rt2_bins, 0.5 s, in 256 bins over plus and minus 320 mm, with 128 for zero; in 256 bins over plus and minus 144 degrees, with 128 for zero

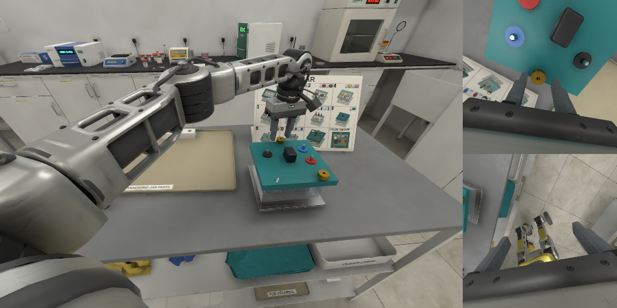R 331 -250 360, 0 0 -100, -29 -96 0, 110. L 609 147 149, 0 0 -100, -74 67 0, 42. Base. Camera 115 43 450, 68 39 -62, 50 -86 0

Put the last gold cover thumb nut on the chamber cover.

0 128 128 128 128 128 128 0 93 157 132 128 128 141 157 128 128 128
